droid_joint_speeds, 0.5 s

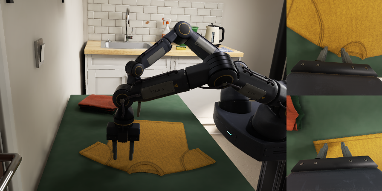R joints 2 54 12 74 -35 60 -51, 578 -159 42, 0 0 -100, -97 23 0, 44. L joints 6 65 13 48 -34 71 -87, 654 222 41, -1 0 -100, -99 15 1, 44. Torso joints 451. Base. Camera 726 1060 551, -15 -94 -32, -99 14 4

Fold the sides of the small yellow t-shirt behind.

[0.01, 0.04, 0.00, -0.03, -0.01, -0.01, -0.05, 0.60, 0.00, 0.03, 0.00, -0.03, -0.02, -0.01, -0.08, 0.60, 0.000, 0.000, 0.000, 0.000]
